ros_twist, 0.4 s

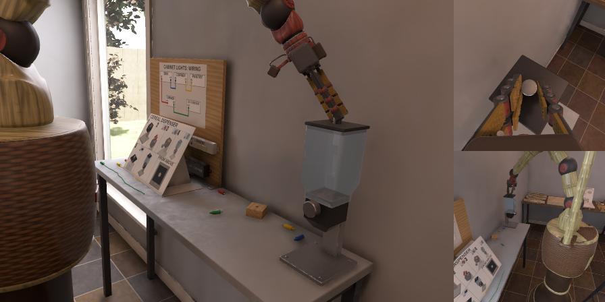R 767 -182 414, 49 -31 -81, -53 -85 0, 25. Camera 282 -881 511, 28 93 -25, 96 -28 5

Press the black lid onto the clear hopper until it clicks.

twist: {linear: {x: 0.014, y: -0.001, z: 0.044}, angular: {x: 0.00, y: -0.01, z: 0.00}}
gripper: {position: 0.001}
